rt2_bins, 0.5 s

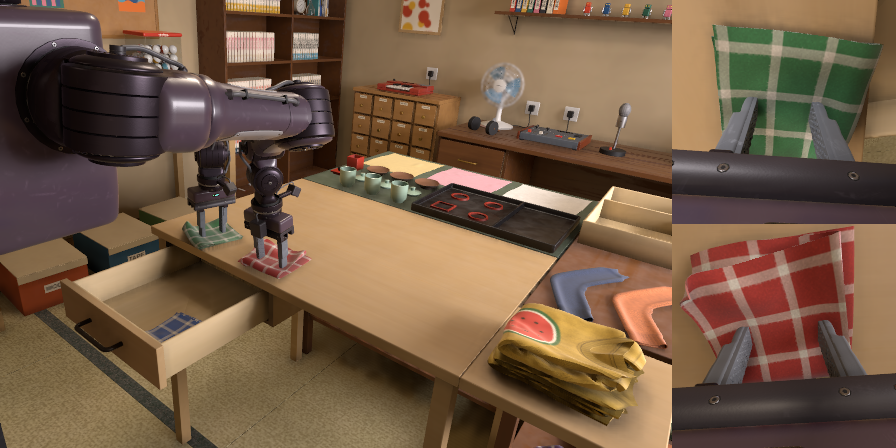R 549 4 797, 13 1 -99, 4 -100 0, 59. L 559 226 796, 1 4 -100, -97 25 0, 46. Base. Camera -202 -709 1332, 75 53 -39, 60 -80 6

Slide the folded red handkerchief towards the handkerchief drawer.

0 115 148 128 128 128 121 117 117 130 129 127 129 168 149 128 128 128
